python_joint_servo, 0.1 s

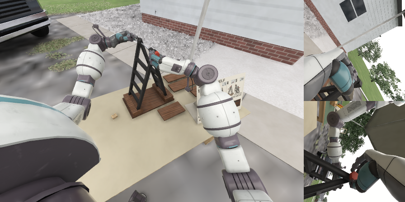R joints 57 5 -41 100 105 -46 -127, 623 318 1185, 49 87 -2, -82 46 35, 27, tips 22 33 152, 34 79 154, 9 82 154. L joints 45 42 19 73 116 -77 27, 723 540 1196, 5 -99 10, -100 -5 4, 0, tips 30 -54 100, 26 -60 154, 8 -54 93. Torso joints 507. Base. Head 34 50. Camera 162 43 1472, 53 35 -77, 55 -83 0
right.servo_j([0.999, 0.081, -0.723, 1.739, 1.824, -0.795, -2.217])
right.gripper.move(0.027)
right.move_thumb(0.022, 0.033, 0.152)
right.move_index(0.034, 0.079, 0.154)
right.move_middle(0.009, 0.082, 0.154)
left.servo_j([0.788, 0.741, 0.323, 1.266, 2.029, -1.349, 0.476])
left.gripper.move(0.000)
left.move_thumb(0.030, -0.054, 0.100)
left.move_index(0.026, -0.060, 0.154)
left.move_middle(0.008, -0.054, 0.093)
torso.move(0.507)
base.move(0.000, 0.000, 0.000)
head.move(0.585, 0.874)

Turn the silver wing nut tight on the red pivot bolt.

right.servo_j([0.999, 0.084, -0.724, 1.745, 1.819, -0.789, -2.209])
right.gripper.move(0.012)
right.move_thumb(0.019, 0.050, 0.147)
right.move_index(0.033, 0.073, 0.153)
right.move_middle(0.008, 0.074, 0.151)
left.servo_j([0.774, 0.738, 0.333, 1.265, 2.033, -1.356, 0.464])
left.move_index(0.025, -0.061, 0.154)
left.move_middle(0.009, -0.054, 0.093)
